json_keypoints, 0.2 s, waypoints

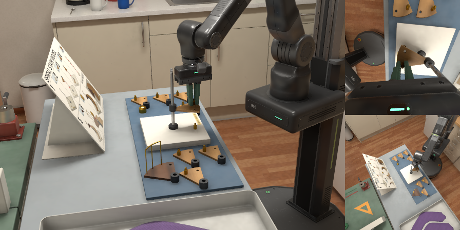R 502 -10 974, -1 0 -100, 97 -24 -1, 10. Base. Camera 1287 1057 1572, -49 -75 -44, -83 56 -3
{"arm": {"points": [503.0, -10.4, 1094.4, 488.0, -6.9, 974.5, 516.7, -14.0, 974.4]}, "base": [0.0, 0.0, 0.000]}

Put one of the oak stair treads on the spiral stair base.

{"arm": {"points": [502.8, -10.4, 1060.6, 492.6, -8.0, 940.6, 512.1, -12.8, 940.6]}, "base": [-0.1, -0.2, 0.000]}
